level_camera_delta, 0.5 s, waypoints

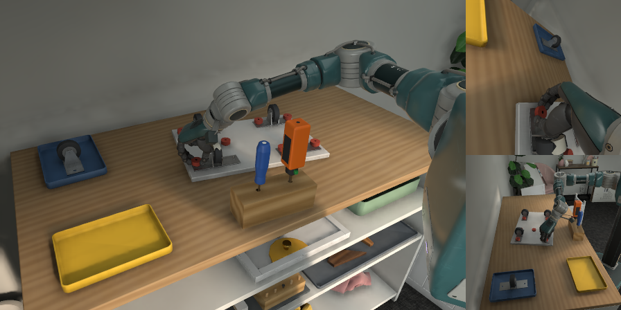R -85 517 786, 7 98 20, -96 1 27, 20, tips 18 30 123, 23 65 125, 5 66 124, -10 40 61, -21 40 55. Base. Camera 557, 1 54 84, 100 -3 0

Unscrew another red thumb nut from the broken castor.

R500501503500535500507t499496500i500503500m501503500r500500502l500499501 B500500500
